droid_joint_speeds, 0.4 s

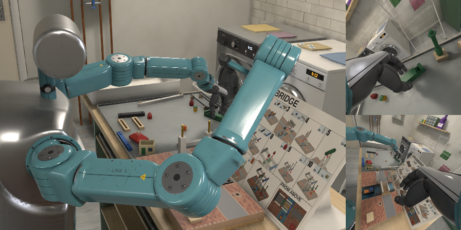R joints 117 53 -57 77 118 -101 2, 507 -276 292, -27 27 -93, 71 71 0, 30, tips 15 24 124, 21 69 125, 4 69 125. L joints 111 24 -105 42 76 -59 48, 772 307 32, 0 0 -100, -92 -38 0, 35, tips 15 -22 124, 21 -72 126, 4 -72 125. Torso joints 178. Base. Camera 41 -1038 673, 35 85 -39, 93 -37 1

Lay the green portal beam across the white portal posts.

[0.00, 0.00, 0.00, 0.00, 0.00, 0.00, 0.00, 0.69, 0.000, 0.000, 0.000, 0.000, 0.000, 0.000, 0.000, 0.000, 0.000, -0.03, 0.00, 0.00, 0.01, -0.02, 0.02, 0.02, 0.65, 0.000, -0.005, 0.000, 0.000, 0.005, 0.000, 0.000, 0.004, 0.000, 0.000, 0.000, 0.000, 0.000]
